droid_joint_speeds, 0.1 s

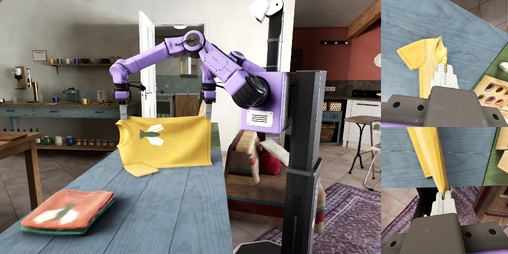R joints 121 -7 84 97 -34 -99 89, 306 151 1028, 8 -9 -99, 66 -75 12, 4. L joints 136 1 -26 72 48 -78 33, 597 408 1027, 8 -10 -99, 66 -74 13, 4. Torso joints 735. Base. Camera -289 1184 1197, 55 -82 -19, -83 -56 0

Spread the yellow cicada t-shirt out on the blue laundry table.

[0.02, -0.01, 0.00, 0.01, 0.01, 0.01, 0.01, 0.96, 0.03, 0.00, 0.00, 0.04, 0.00, 0.02, -0.02, 0.95, 0.000, 0.000, 0.000, 0.00]
